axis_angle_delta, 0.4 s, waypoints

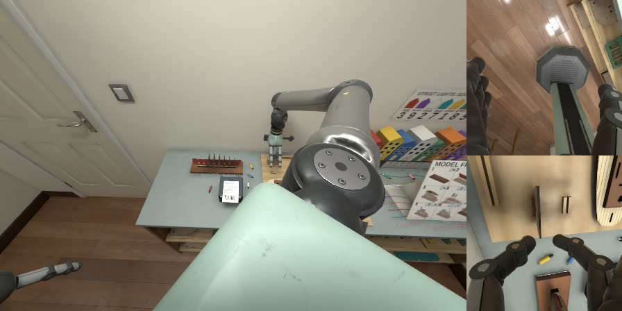R 302 -654 102, -10 13 -99, -62 77 17, 19, tips 0 -19 145, 23 101 130, 0 18 147, -23 102 129. L 432 222 303, 0 0 -100, 0 -100 0, 126, tips 0 76 145, 23 -74 147, 0 -74 147, -23 -74 147. Base. Head -51 49. Camera 103 -63 766, 41 -51 -75, -78 -63 0

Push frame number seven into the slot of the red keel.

right position: -0.7 -0.5 -0.1; rotation: 0.01 0.03 -1.00 3.0; gripper: 1.9; thumb: 0.0 0.0 0.0; index: 0.0 0.2 -0.1; middle: 0.0 0.0 0.0; ring: 0.0 0.0 0.0
left position: 0.0 0.0 0.0; rotation: -0.84 -0.44 -0.31 0.1
base: 0.0 0.0 0.0
head: 0.1 0.0
